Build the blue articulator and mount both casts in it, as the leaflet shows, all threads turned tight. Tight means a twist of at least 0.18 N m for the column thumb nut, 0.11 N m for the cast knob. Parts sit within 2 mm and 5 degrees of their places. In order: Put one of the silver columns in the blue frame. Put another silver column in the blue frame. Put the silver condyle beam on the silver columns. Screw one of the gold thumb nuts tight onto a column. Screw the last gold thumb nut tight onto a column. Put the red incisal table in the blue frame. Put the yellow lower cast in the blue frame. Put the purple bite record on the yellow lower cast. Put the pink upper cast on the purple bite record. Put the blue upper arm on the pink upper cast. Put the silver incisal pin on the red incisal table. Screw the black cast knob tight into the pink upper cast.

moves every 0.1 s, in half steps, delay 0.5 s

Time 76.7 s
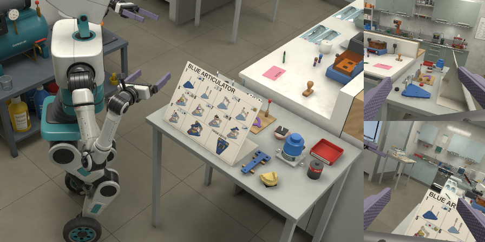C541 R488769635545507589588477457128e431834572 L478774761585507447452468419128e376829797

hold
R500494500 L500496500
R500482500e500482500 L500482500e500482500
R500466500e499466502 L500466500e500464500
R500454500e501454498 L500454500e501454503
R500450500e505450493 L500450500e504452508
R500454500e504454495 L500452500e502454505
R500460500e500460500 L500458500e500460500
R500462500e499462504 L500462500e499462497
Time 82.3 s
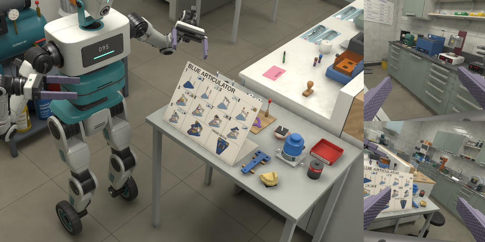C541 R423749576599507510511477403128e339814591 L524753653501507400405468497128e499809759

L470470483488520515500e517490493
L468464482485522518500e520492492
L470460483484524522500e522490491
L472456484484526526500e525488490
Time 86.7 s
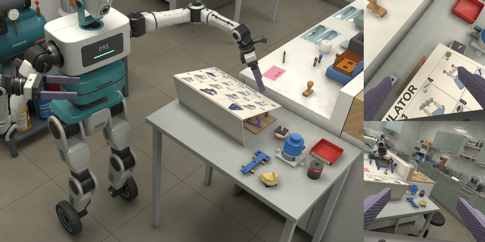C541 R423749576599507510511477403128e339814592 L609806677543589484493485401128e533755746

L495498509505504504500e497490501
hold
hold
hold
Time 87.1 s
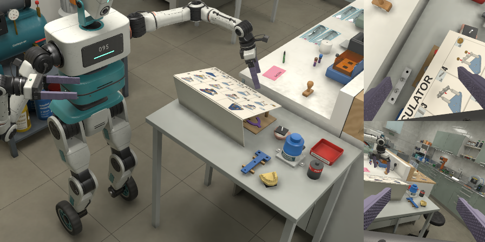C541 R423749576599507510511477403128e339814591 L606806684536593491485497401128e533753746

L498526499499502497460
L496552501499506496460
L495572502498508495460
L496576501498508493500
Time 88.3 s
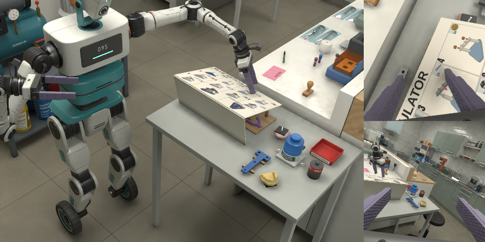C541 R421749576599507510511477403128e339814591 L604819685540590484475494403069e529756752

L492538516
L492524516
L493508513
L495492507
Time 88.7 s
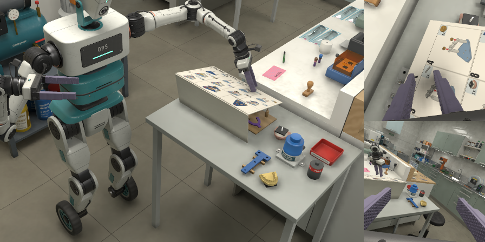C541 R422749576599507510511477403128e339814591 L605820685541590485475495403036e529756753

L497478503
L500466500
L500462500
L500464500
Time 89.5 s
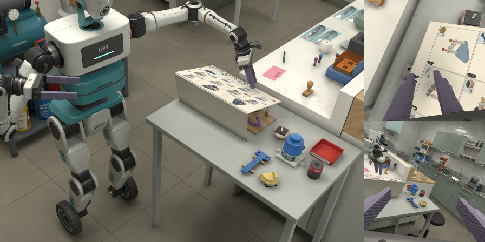C541 R423749576599507510511477403128e339814591 L604815687538592490475500403036e530756752

hold
B499500501
B493500506
L500500500 B481500515
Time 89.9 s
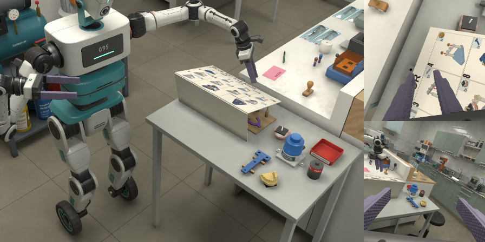C541 R423749576599507510511477403128e339814591 L604808687538592490475500403036e530755751

B468499526
L497498508 B456499536
R499498504 B447498544
B441497548
L497498501 B438497551
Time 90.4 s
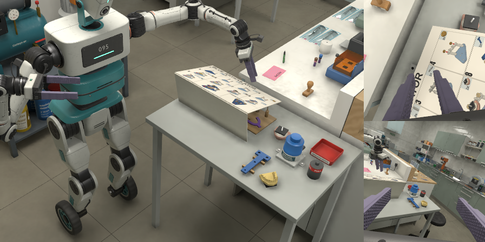C541 R423749577599507511513477403128e339814591 L602808690538592491476500403036e529754753

B439497551
B442497548
B449498543
B458499535
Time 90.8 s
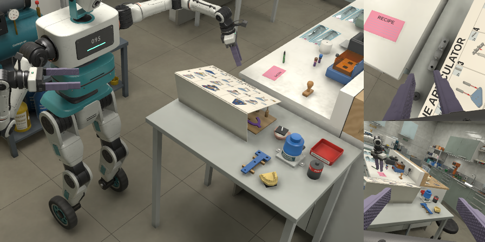C541 R421749594597507523524477406128e336814597 L586808728539592495487500401036e508754777

L503502497 B469499526
B481499516
R501502496 L504502495
hold
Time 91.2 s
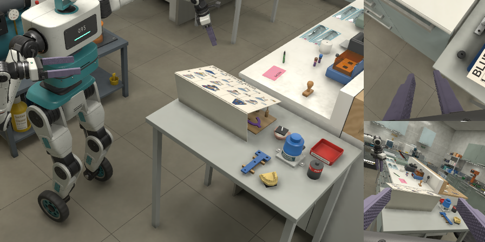C541 R414748616593507537538477410128e330814605 L557807772540592501502500400036e473754810

R503502497
hold
hold
hold
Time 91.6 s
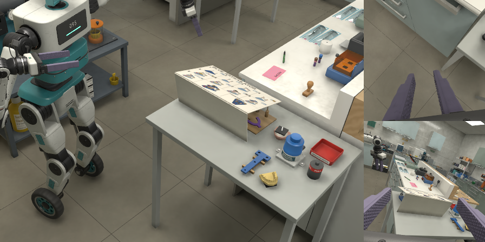C541 R410748625590507543544477413128e327814609 L542807791540592503509500400036e451754825

hold
L495504477489498502526
L490510452475494504500
L483516428463490504500
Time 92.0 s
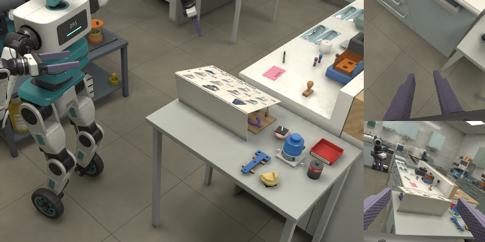C541 R410749624590507543544477413128e327814609 L543807790539592504509500400036e452754825

L480518412454490505500
L477518403448490509500
L479520399447488511500
L482522400447488513500
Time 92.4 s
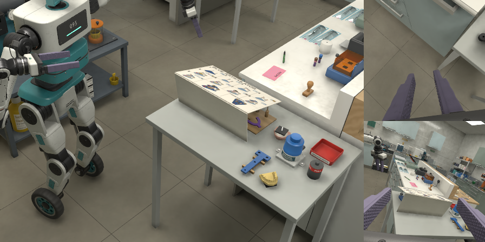C541 R410749624590507543544477413128e327814609 L542808786538592499511494401036e452754825

L486522404446490515500
L491524407445492517500
L496526416447492517500
L500526428452492517500
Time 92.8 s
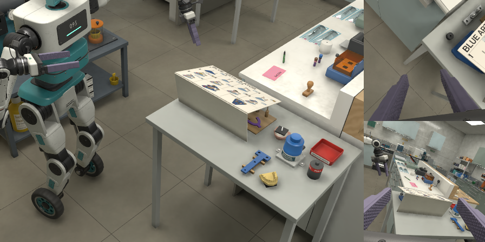C541 R410749624590507543544477413128e327814609 L538812767534589470520462410062e450756826

L504524440459494515500
L505518457468496512500
L503512469478498507500
L502504484488498504500
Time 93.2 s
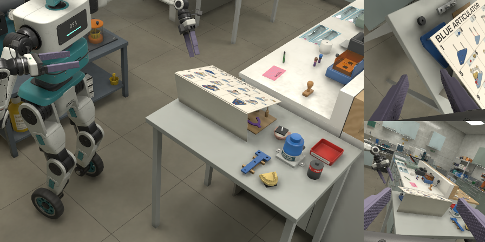C541 R410749624590507543544477413128e327814609 L535817746528574439533433434062e451758826

hold
hold
hold
L514500490498500499500
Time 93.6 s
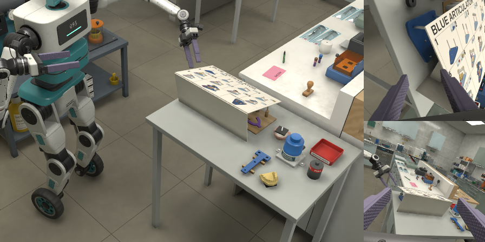C541 R410749624590507543544477413128e327814609 L535822735524559423542422454062e455763822

L531500479497500501500
L537500473
L536500470e525520466
L534500470e523524466
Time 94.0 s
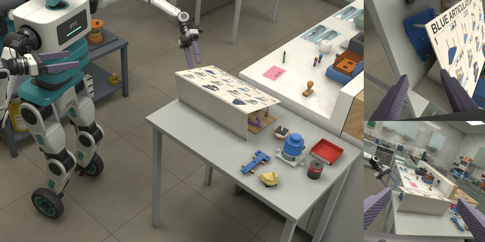C541 R410749624590507543544477413128e327814609 L536822733524555420544420459062e456764821

L532502471e524524464
L531500473e521516465
L526500475e520506469
L515500486
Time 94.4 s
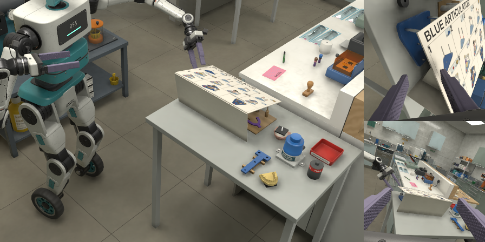C541 R410749624590507543544477413128e327814609 L542822729523554419545420460062e460766816

L506500496
hold
hold
L500500500500500500480
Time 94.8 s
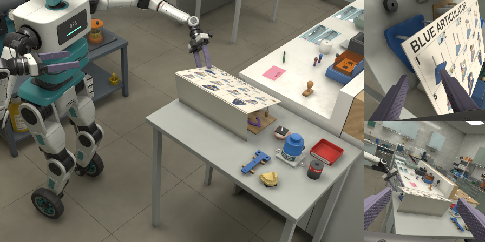C541 R410749624590507543544477413128e327814609 L549822722523554419545420460062e465771808

hold
hold
hold
hold
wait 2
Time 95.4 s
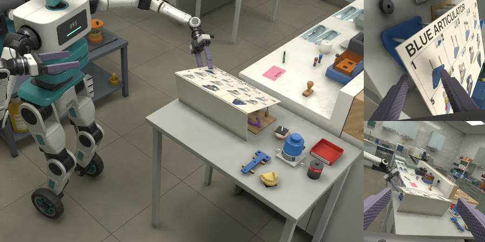C541 R410749624590507543544477413128e327814609 L550822721523554419545420460062e467771806

L499496497501500498500
L497492497504500495500
L495488496506500494500
L492486493506500494500
L491484490509500493500
L489482488512500491500
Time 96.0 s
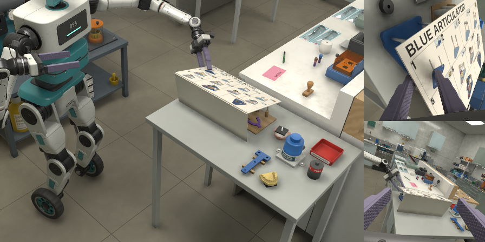C541 R410749624590507543544477413128e327814609 L550822721523554419545420460042e467771806

L489478488512500489500
L486476485513500488500
L483476481513500488500
L482476479515500486500
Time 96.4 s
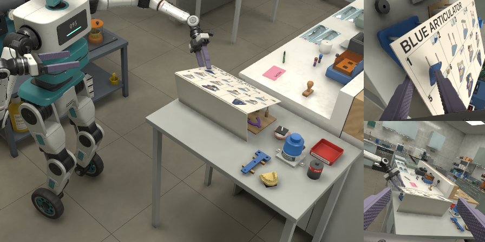C541 R410749624590507543544477413128e327814609 L549820720526556421541420457042e466769808

L478474477518500485500
L475472474519500483500
L474474472519500481500
L471476468521500482500
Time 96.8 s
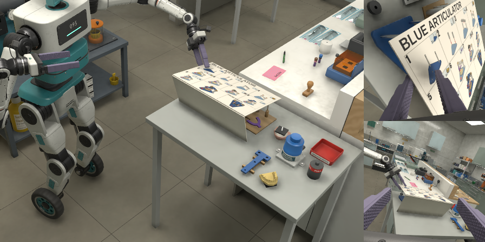C541 R410749624590507543544477413128e327814609 L546816717531561427535421449042e465764810

L470476466522500480500e510472484
L468476463523500478500
L468480463523500478500
L468486465522500480500
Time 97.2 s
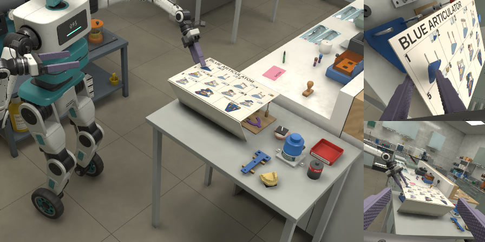C541 R410749624590507543544477413128e327814609 L542811713537565434528424441042e465759811

L470488466521500482500
L472492467521500484500
L475494470518500485500
L475496474516500485500
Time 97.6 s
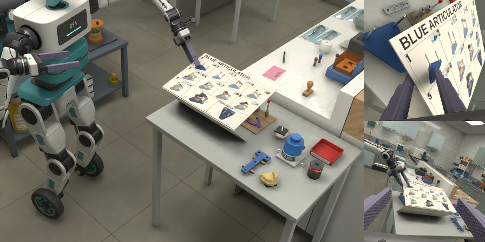C541 R410749624590507543544477413128e327814609 L535804705549569446515433428042e467754807

L477498475514500486500
L479500476513500488500
L482502479512500489500
L483502483512500491500
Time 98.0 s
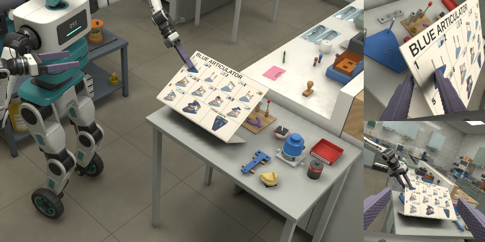C541 R410749624590507543544477413128e327814609 L528801697559569457506444418042e471751799

L486500486509500493500
L488498485506500494500
L489500488506500494500
L493500491506500496500e503490480
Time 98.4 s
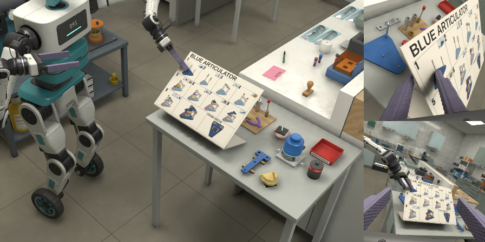C541 R410749624590507543544477413128e327814609 L523801691566566465500453412042e475749790

L496502494
hold
L500500500500500500500
L500500500
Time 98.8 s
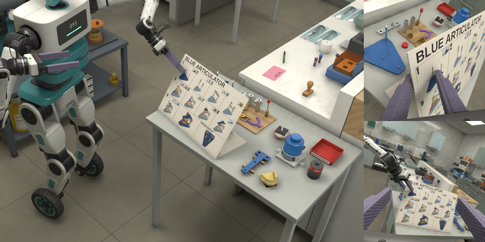C541 R410749624590507543544477413128e327814609 L520801688570564470498459409042e476748783

hold
L500500500503502499500
L502502501504504495500
L504502501508508490500
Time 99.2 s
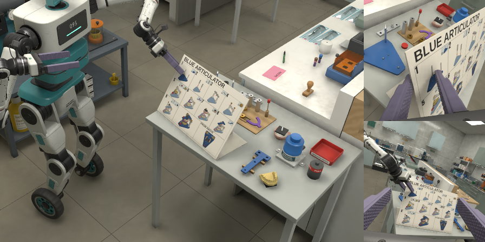C541 R410749624590507543544477413128e327814609 L519801687572564471497462408042e477747780

L506502502511510487500
L506500502514512486500
L506500502516512485500
L505500498514510486500
L505500493510506489500
L504500489506502494500
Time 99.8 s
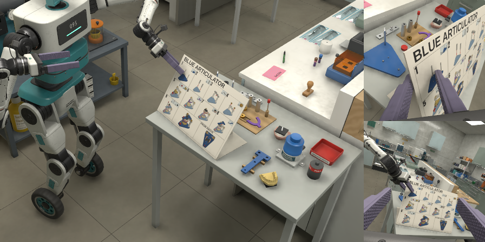C541 R410749624590507543544477413128e327814609 L519801687573562471492465407042e477747780

L503500484503498497500
L502500482503496499500
L502500482500496500500
L502500482500496500500
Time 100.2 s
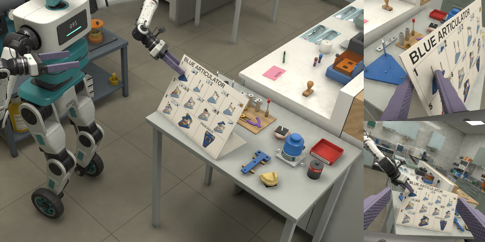C541 R410749624590507543544477413128e327814609 L520801687577556471481476405042e477747780

L502500482500496500500
L501500479500496500500
L503500480500494500500
L502500482500494500500
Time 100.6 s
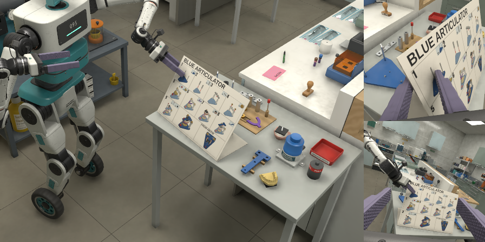C541 R410749624590507543544477413128e327814609 L521801684579555473481481404042e478746774

L502500482500496500500
L502500482500496500500
L502500482500496500500
L502500482500496500500
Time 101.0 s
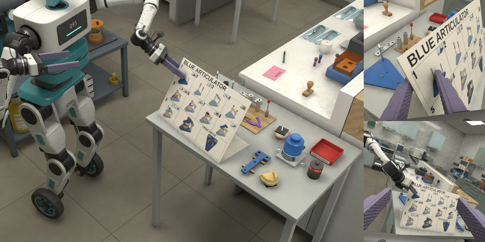C541 R410749624590507543544477413128e327814609 L521801680580555476484481403042e478747769

L502500484500496500500
L501500490
hold
hold
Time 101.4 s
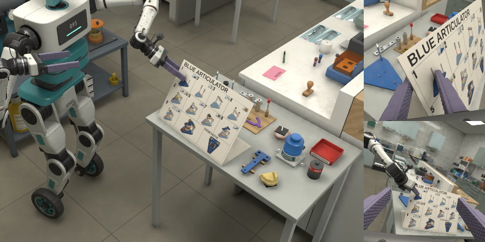C541 R410749624590507543544477413128e327814609 L522801676581555479488480403042e478747763

hold
hold
hold
L502500501
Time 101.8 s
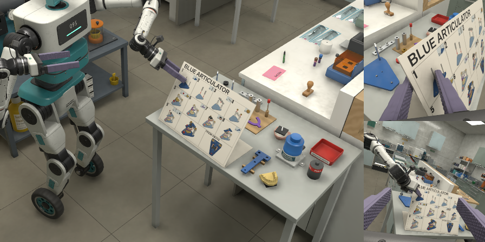C541 R410749624590507543544477413128e327814609 L522801673581555481490480402042e478747758

hold
hold
hold
L500502500500500500520
hold
hold
hold
L502500501
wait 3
L494500506
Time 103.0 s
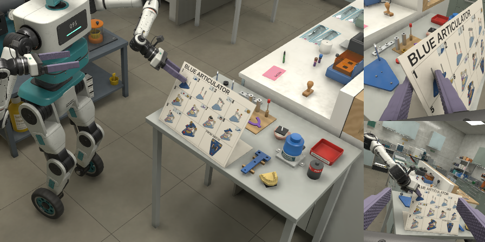C541 R410749624590507543544477413128e327814609 L522801673581555481490480402042e478747758

L481500519e500490513
L472500530
L466500537
L463500538
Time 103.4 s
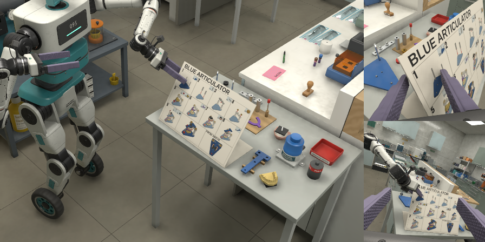C541 R410749624590507543544477413128e327814609 L522801673581555481490480402062e478747759

L463500538
L466500541
L470500542501498503500
L482498551502498505500
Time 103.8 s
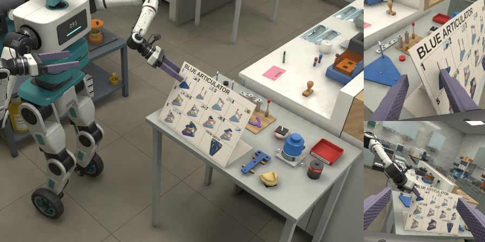C541 R410749624590507543544477413128e327814609 L518801678581555481490480402062e478746761

L497494563504498508500
L510492578504498512500
L521492590505496517500
L526492599506496519500e465492609
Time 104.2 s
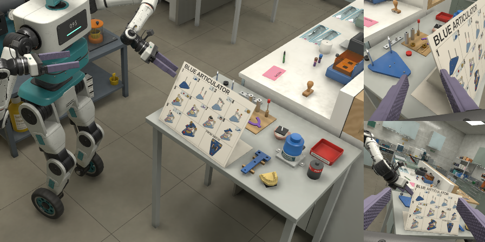C541 R410749624590507543544477413128e327814609 L510801687581555480490480403062e478746768

L530494602506496519500e457494602
L531498602507496517500
L534504601507496517500
L537508600505496517500
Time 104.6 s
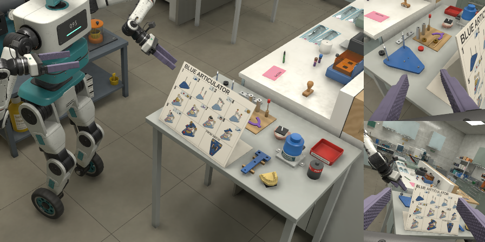C541 R410749624590507543544477413128e327814609 L510800702577561483493482402062e476745782

L537512600505496517500
L537514598507496517500
L540516597507496515500
L539516599507496515500
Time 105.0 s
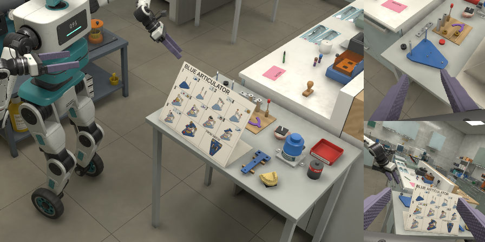C541 R410749624590507543544477413128e327814609 L517799724569572488498486401062e468745804

L539516599507496515500
L539516599505496515500
L537516598505496515500
L537514594507498515500
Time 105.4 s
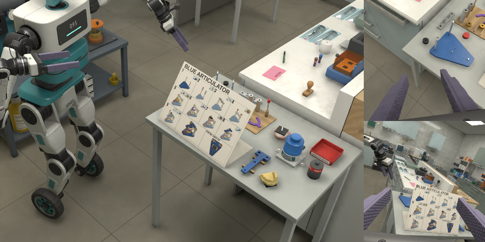C541 R410749624590507543544477413128e327814609 L525802746559581493502490401062e458749819

L533514586506498513500
L528512571505496510500e501492496
L521508554506496508500
L515502531
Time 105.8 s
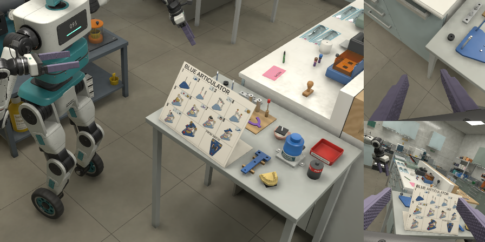C541 R410749624590507543544477413128e327814609 L534805767549587498506494400062e452753825

L504502512501500503500
L501500504
hold
hold
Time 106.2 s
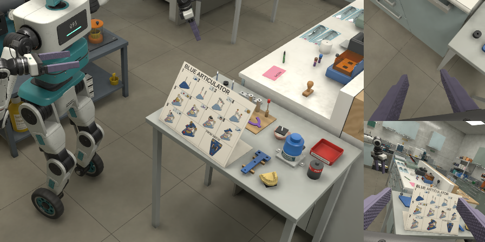C541 R410749624590507543544477413128e327814609 L541808785540592502508498400062e451753826

B504500497
B513500490
B525500480
L504502495 B538499470
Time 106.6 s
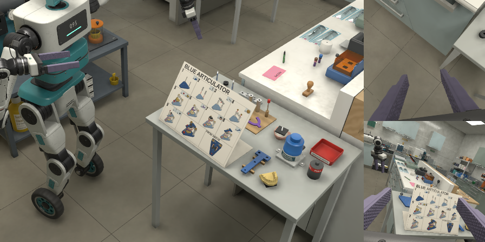C541 R410749624590507543544477413128e327814609 L542808788538592503508499400062e452752825

R503502497 L504502495 B549498462
R501502496 B556498456
L501502496 B560497452
B562497450
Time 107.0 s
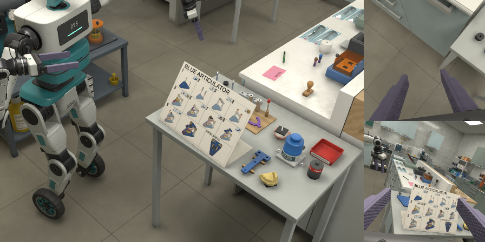C541 R411748622591507541542477412128e327814609 L546808783539592502506499400062e455752823

B560497452
B556498456
B548498462
B538499469
